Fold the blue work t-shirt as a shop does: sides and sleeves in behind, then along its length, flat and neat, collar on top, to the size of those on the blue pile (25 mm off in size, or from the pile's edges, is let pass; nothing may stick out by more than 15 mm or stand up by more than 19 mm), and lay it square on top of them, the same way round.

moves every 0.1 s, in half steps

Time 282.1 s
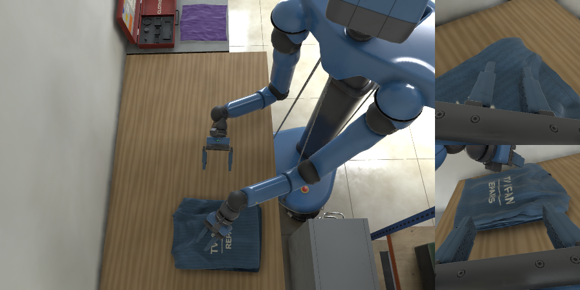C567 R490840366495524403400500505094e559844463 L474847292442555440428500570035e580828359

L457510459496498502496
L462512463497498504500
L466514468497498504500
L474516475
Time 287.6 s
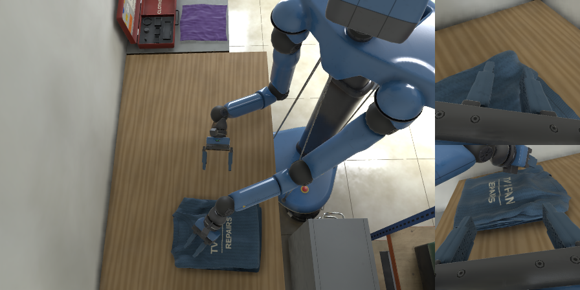C567 R490840366495524403400500505094e559844463 L464852289441550436427501568038e572822357

L509510540
L507520537
L504522522
L500524509
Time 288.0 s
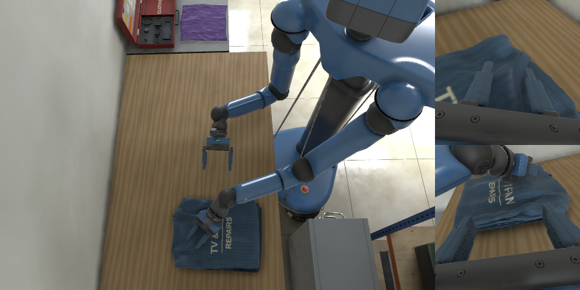C567 R490840366495524403400500505094e559844463 L466855296441550437427500568041e576825361

L499528503
L500530500
L500528500
L500524500
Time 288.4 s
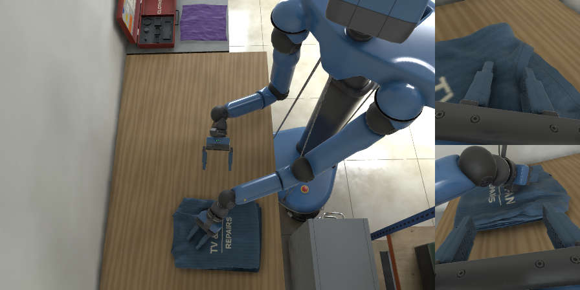C567 R490840366495524403400500505094e559844463 L466861297441550437427500568041e575825361

L501514502
hold
L500504500
hold
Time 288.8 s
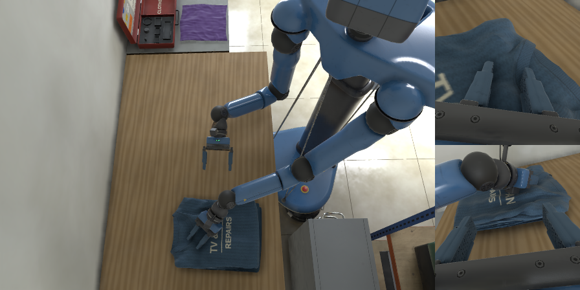C567 R490840366495524403400500505094e559844463 L466863297441550437427500568041e575825361

R500500500
hold
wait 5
L500486500
L500472500
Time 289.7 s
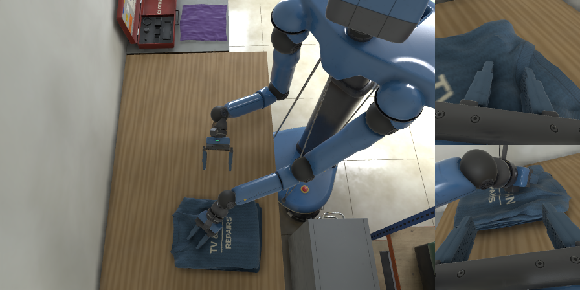C567 R490840366495524403400500505094e560844463 L466861297441550437427500568041e575825361

L499466498
L500466500
L502468504
L504474512500502500500
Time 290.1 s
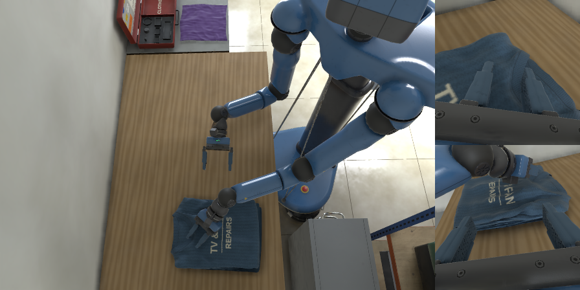C567 R490840366495524403400500505094e560844463 L466854297440550437427500569041e576826362

L508480530
L511484544
L511490550
L512498552500502500497
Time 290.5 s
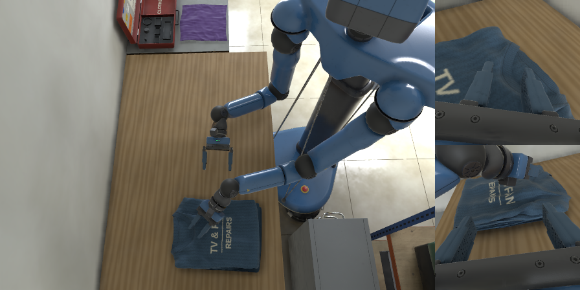C567 R490840366495524403400500505094e560844463 L468852307440550438428500569041e579829366

L512506552
L512514547
L508518534
L504522518
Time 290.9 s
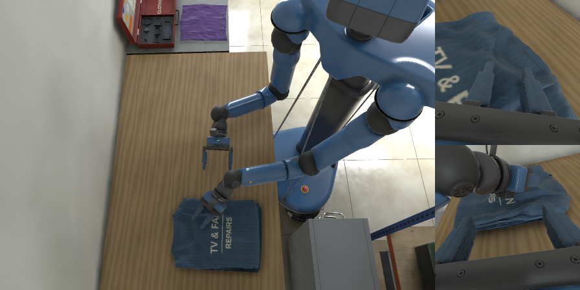C567 R490840366495524403400500505094e560844463 L470855316440550438428500570038e583832370

L502528508501502497500
L501532502
L500532500500500500500
L500530500
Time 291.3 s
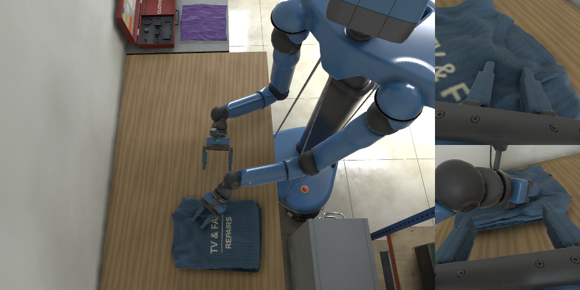C567 R490840366495524403400500505094e560844463 L470862316440551438429500570038e584832370

L500520500
hold
hold
hold
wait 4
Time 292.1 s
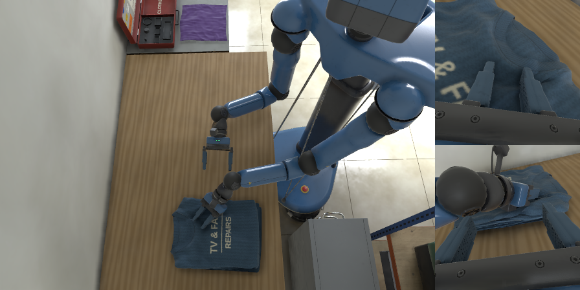C567 R490840366495524403400500505094e560844463 L470863316440550438429500570038e584832370

L500486500
L500470500
L500462500
L502460499500500500503
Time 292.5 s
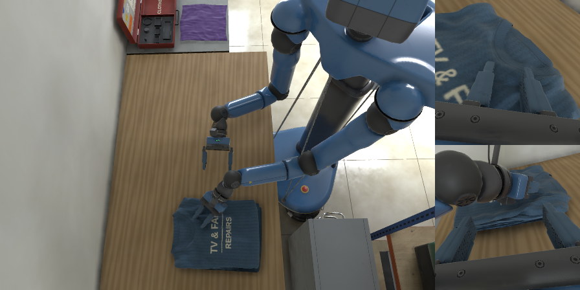C567 R490840366495524403400500505094e560844463 L470857316440551439429500570038e584832370

L510462488500498500500
L520466477500498500505
L528476466501498502500
L534486461501496502500
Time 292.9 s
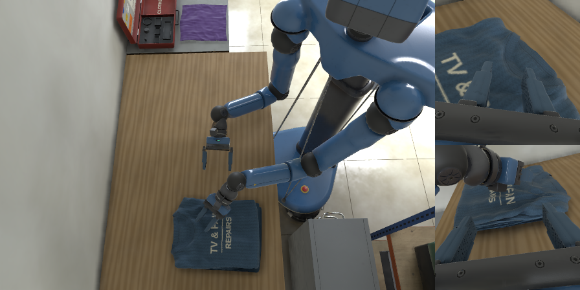C567 R490840366495524403400500505094e560844463 L475851311440551438428499569043e586833369

L535496463500496500503
L533502468500498500504
L528506475498498501500
L523510480
